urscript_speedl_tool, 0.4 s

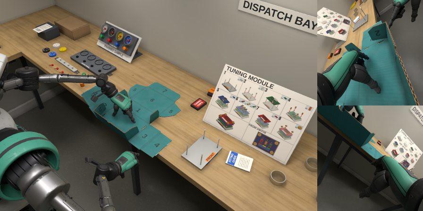R -129 1035 727, 22 93 29, 55 -36 75, 70, tips 15 -12 123, 16 103 125, 6 44 74, -10 40 66, -22 39 59. L -177 993 978, 1 100 0, -91 1 41, 71, tips 15 12 122, 15 -103 125, 6 -43 74, -10 -41 66, -22 -39 60. Base. Camera 1886, 0 68 73, 100 0 0

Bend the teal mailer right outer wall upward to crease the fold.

speedl(in_tool([0.017, 0.061, 0.024, -0.06, -0.11, 0.26]), a=5) # right
rq_move(68) # right
set_thumb([0.000, 0.000, 0.000]) # right
set_index([0.000, 0.000, 0.000]) # right
set_middle([0.000, 0.000, 0.000]) # right
set_ring([0.000, 0.000, 0.000]) # right
set_little([0.000, 0.000, 0.000]) # right
speedl(in_tool([0.000, 0.000, 0.000, 0.00, 0.00, 0.00]), a=5) # left
rq_move(100) # left
set_thumb([-0.002, 0.006, -0.004]) # left
set_index([0.000, 0.000, 0.000]) # left
set_middle([0.000, 0.000, 0.000]) # left
set_ring([0.000, 0.000, 0.000]) # left
set_little([0.000, 0.000, 0.000]) # left
set_base([0.000, 0.000, 0.000])
